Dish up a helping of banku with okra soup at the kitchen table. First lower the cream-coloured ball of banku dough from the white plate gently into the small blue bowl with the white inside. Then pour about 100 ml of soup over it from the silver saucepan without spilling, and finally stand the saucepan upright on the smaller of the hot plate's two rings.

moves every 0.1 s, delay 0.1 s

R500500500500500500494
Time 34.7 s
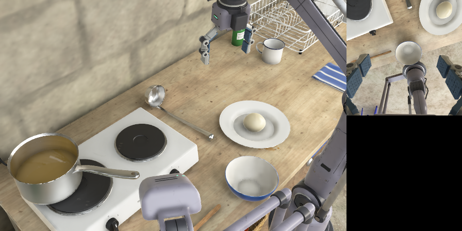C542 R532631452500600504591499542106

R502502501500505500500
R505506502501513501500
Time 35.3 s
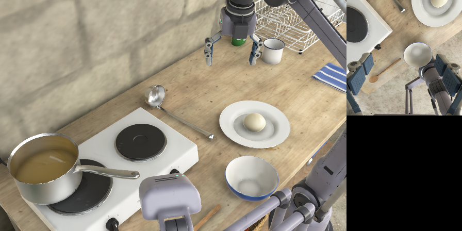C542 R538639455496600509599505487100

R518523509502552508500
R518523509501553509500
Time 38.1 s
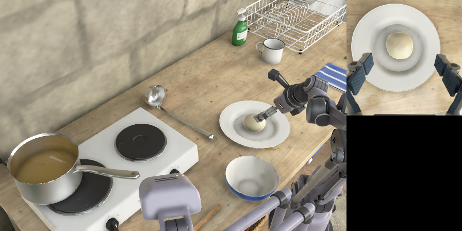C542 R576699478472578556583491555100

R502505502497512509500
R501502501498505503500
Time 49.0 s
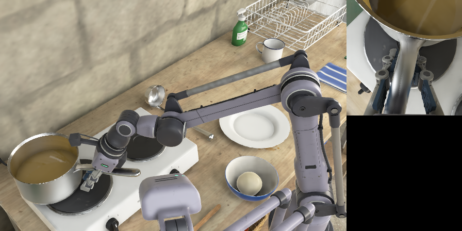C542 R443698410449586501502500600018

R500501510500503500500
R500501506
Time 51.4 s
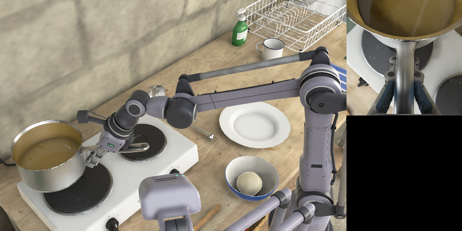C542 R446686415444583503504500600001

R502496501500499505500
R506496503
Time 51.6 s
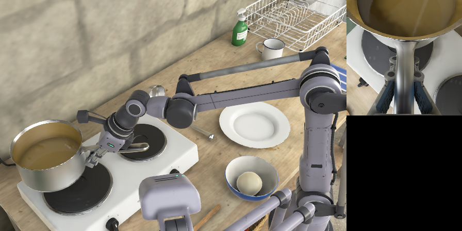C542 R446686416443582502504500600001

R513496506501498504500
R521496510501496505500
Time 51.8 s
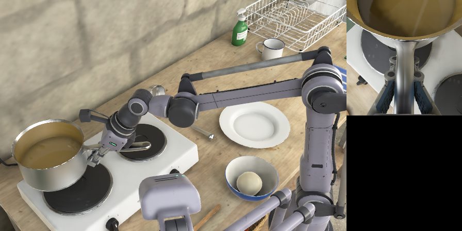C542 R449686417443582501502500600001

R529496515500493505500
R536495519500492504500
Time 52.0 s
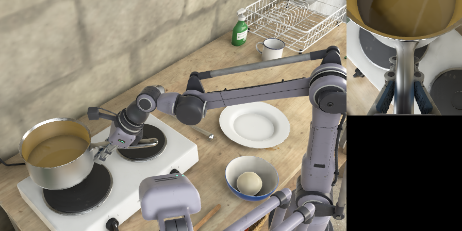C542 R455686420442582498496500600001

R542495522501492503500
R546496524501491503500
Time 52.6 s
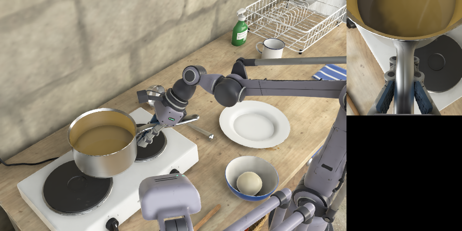C542 R484685435444582485473499596001

R547497525500490503500
R547497525500489503500
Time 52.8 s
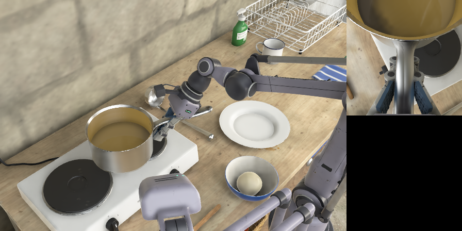C542 R495685440446582481465499594001

R547497524500489502500
R547496524500490501500
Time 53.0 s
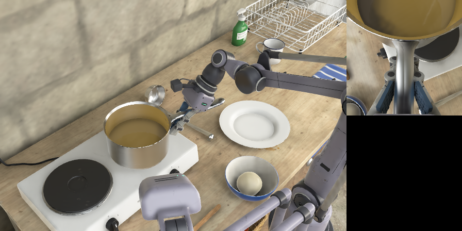C542 R502685444447582478459498591001

R547495524501489499500
R547494524502489498500
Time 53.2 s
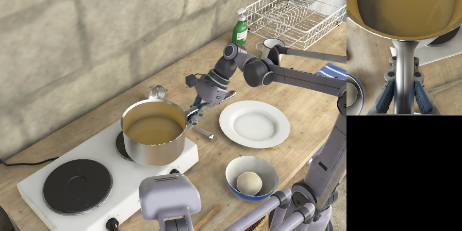C542 R515685451452584475450497586001

R547493523502489497500
R546492522502489497500
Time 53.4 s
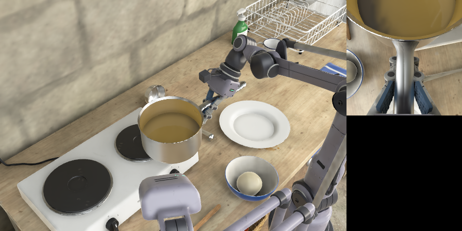C542 R525684456458587473442497581001

R545492522503488496500
R545492521504488496500
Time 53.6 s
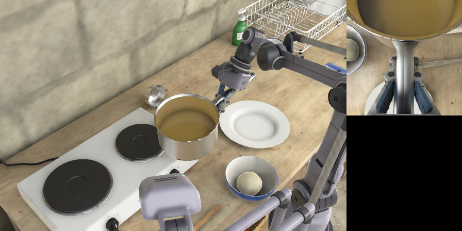C542 R535683460465590473434497575001

R545493520504489496500
R545493519503489496500
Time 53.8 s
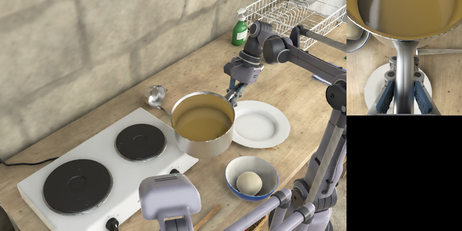C542 R545682465472593476428496569001

R544494518503489496500
R542494516503490497500
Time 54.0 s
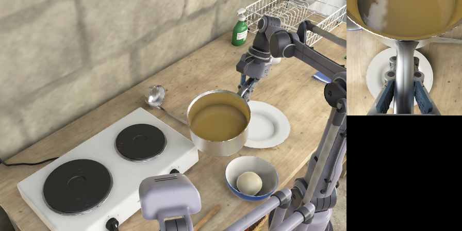C542 R552681468477595477423497564001

R537495514503491498500
R531495511502492499500
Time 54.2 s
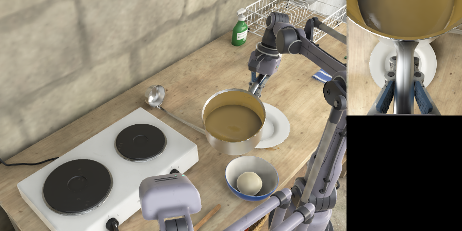C542 R562681472483597481417496556001

R523495508500495499500
R514496505498497500500
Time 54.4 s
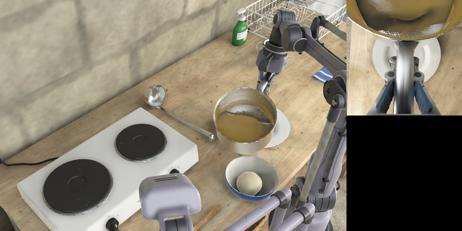C542 R568681474486598484415496552001

R507496502497498501500
R503496500
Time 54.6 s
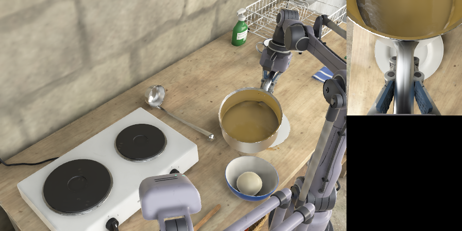C542 R569681475487598484414497551001

hold
R500497499495500502500
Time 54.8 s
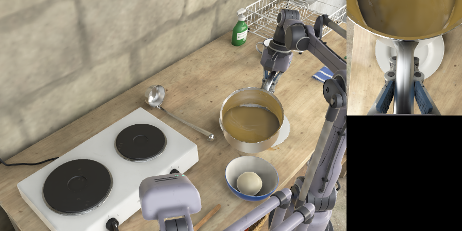C542 R570681475487598484414497550001

R500497499495500501500
R500496500495500501500
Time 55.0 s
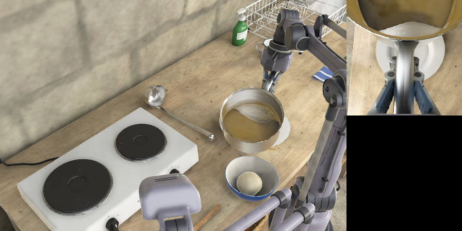C542 R570681475488598483414498550001

hold
hold
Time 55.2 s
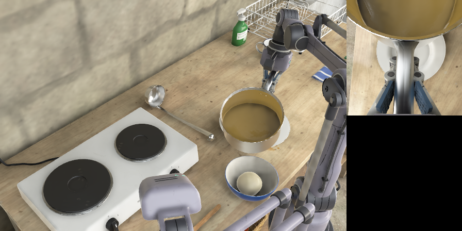C542 R570681475488598482414499550001

R500497500496500502500
hold
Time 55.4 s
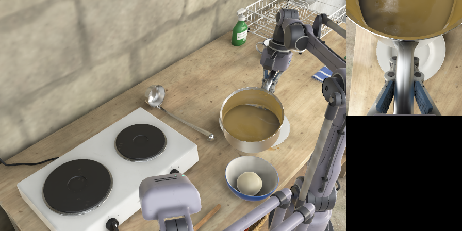C542 R570681475488598482414499550001

hold
hold
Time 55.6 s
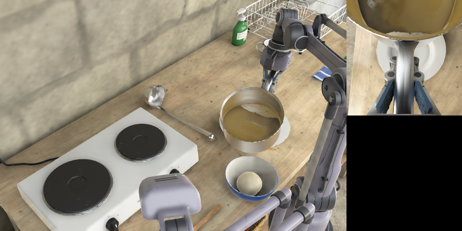C542 R570681475488598481414499550001

hold
R500496499496500502500
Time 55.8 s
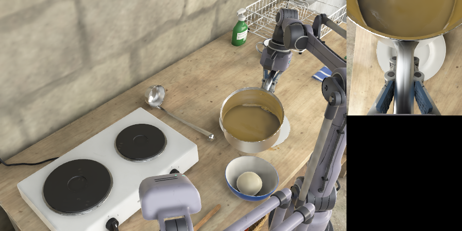C542 R570681475488598481414499550001

hold
hold
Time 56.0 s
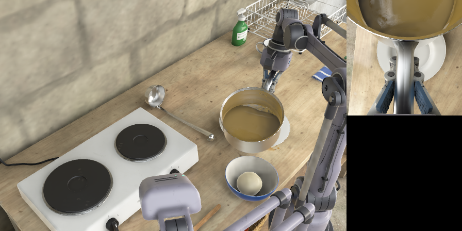C542 R570681475488597481414499550001

hold
hold
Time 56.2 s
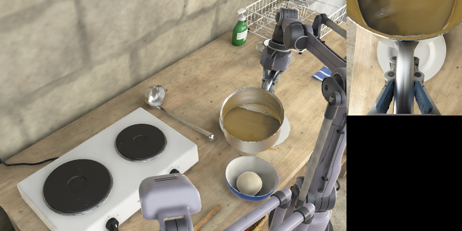C542 R570681475488597481414499550001

hold
hold
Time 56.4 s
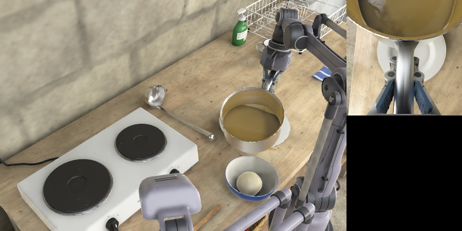C542 R570681475488597481414499550001

hold
hold
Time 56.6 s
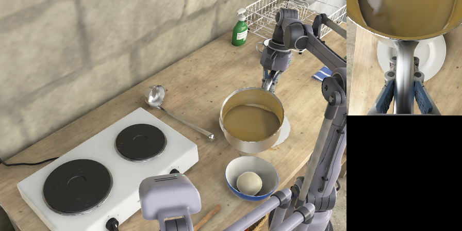C542 R570681475488597481414499550001

hold
hold
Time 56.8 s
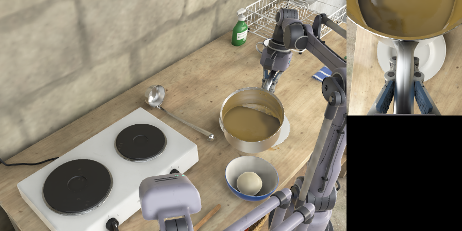C542 R570681475488597481414499550001

R501496498497500501500
R502494496498500501500
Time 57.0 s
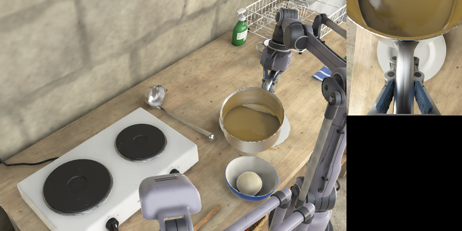C542 R570681475489598481414500550001

R504492492499500501500
R507490488500501500500
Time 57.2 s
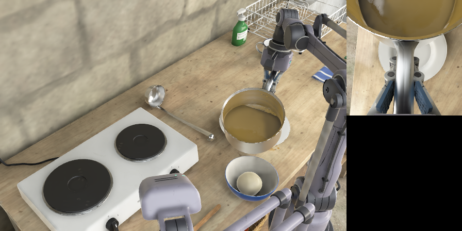C542 R571680473490598483414500550001

R510487484502500499500
R511486481503500498500
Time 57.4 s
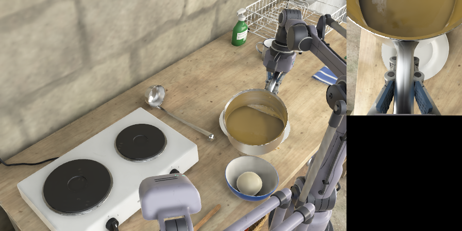C542 R573678470492599487414500551001

R510486480504500498500
R509487482504500498500
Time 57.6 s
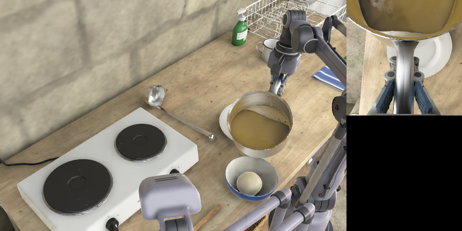C542 R575675466495600493414499551001

R506487484504500498500
R503488488504500497500
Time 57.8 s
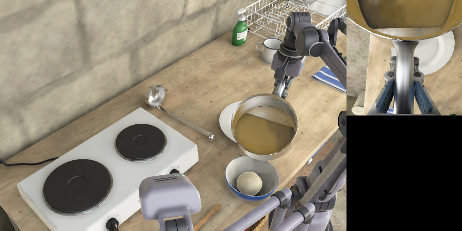C542 R577673462499600499414499551001

R500488490504500497500
R498488493504500498500
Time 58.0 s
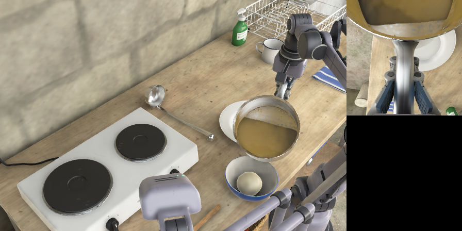C542 R577672460503600505414500550001

R497489494503500499500
R497490495502500499500
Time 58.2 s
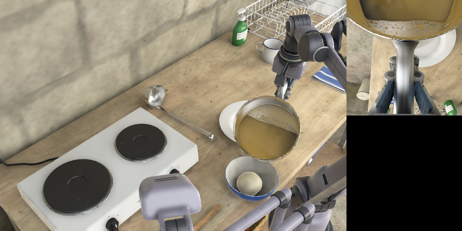C542 R576670459505599510414499550001

R498491496501500499500
R498493497499500500500
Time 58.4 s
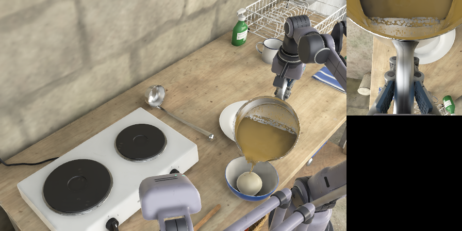C542 R576669458507599513414500550001

R498495499498500501500
R499496499
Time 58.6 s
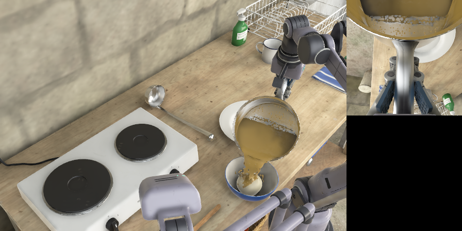C542 R576668458508599514414500550001

hold
hold
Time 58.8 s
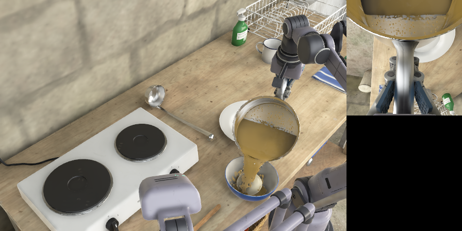C542 R576668458508599514414500550001

hold
hold
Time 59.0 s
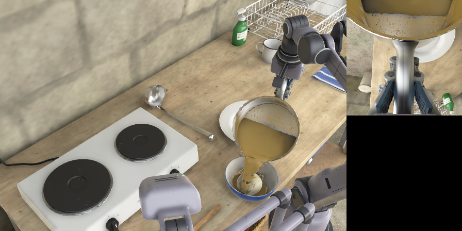C542 R576668458508599514414500550001

hold
hold
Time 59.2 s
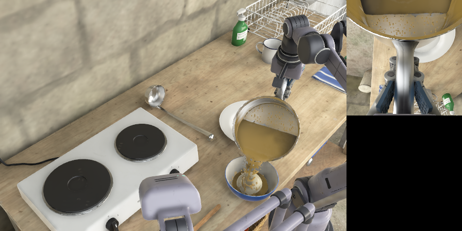C542 R576668458508599514414500550001

R500498501496501502500
R501500502495501503500
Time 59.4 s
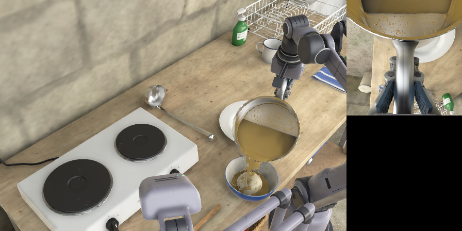C542 R576668458508599514414500550001

R502503503493500505500
R503505504490500506500
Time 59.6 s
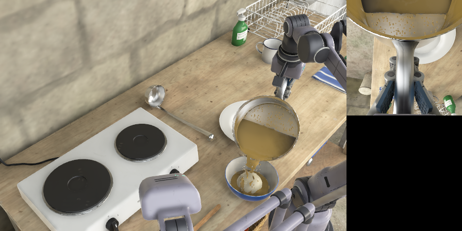C542 R576670459505599510414500551001

R503506506489500506500
R503507506488500507500
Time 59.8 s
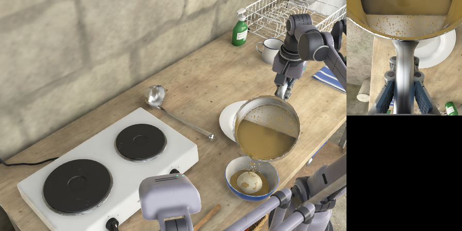C542 R577672460502600503414500551001

R503507505489500507500
R502505504491500505500
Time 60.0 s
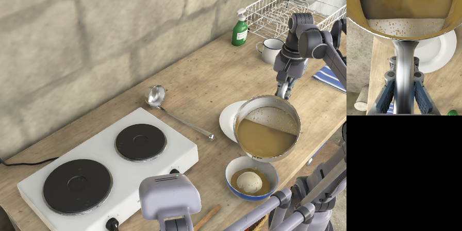C542 R578674461497600496414499551001

R501503502493500504500
R501501501494500503500
